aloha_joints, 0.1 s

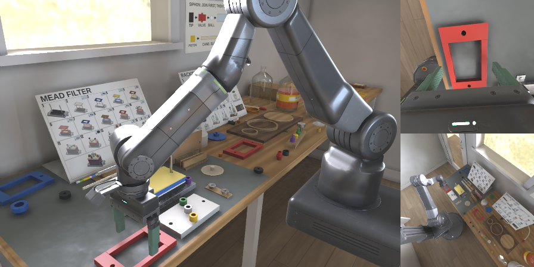R joints -61 55 78 0 47 152, 382 455 47, 0 0 -100, 100 -1 0, 104. Torso joints 445. Base. Camera -80 817 522, 58 -73 -36, -78 -63 3
[-1.070, 0.957, 1.364, 0.002, 0.818, 2.646, 0.95, 0.445, 0.000, 0.000, 0.000]

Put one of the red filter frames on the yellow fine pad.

[-1.071, 0.967, 1.366, 0.001, 0.808, 2.644, 0.95, 0.445, 0.000, 0.000, 0.000]
